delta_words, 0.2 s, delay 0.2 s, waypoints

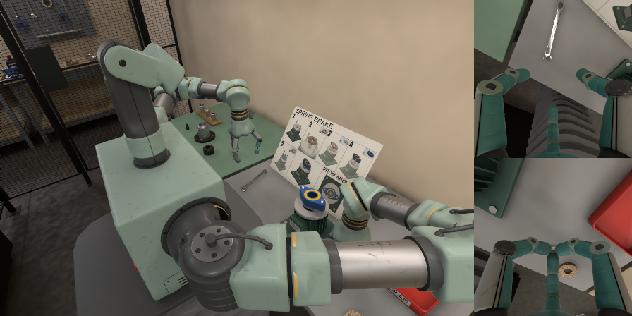R 240 684 454, 0 100 0, 57 0 -82, 8, tips 0 -12 132, 9 7 132, -10 5 132. L -32 559 849, 0 100 0, 100 0 6, 81, tips 0 49 147, 42 -24 147, -42 -24 147. Base. Camera 758, -6 57 82, 99 10 0

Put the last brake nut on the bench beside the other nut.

R right 1 down 53 near 2 cw 4 close 8t499506496i494494495m509495493 L right 0 tipaway 0 open 1t500500500i500500500m500500500 B501500499
